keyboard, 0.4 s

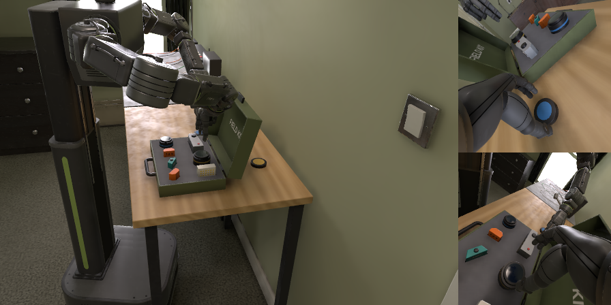R -65 531 1072, -14 99 -3, -26 -1 96, 67, tips 12 -1 104, 20 79 105, 5 79 105, -9 33 56, -18 33 49. L -91 652 1360, 0 100 0, -27 0 96, 60, tips 13 -3 105, 20 -76 105, 6 -75 106, -8 -34 55, -18 -33 50. Base. Camera 1485, 2 49 87, 100 -4 0

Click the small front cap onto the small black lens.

R> x1 little 0 -1 1 L> f14 x10 thumb 0 -5 0 index 0 4 0 middle -1 4 0
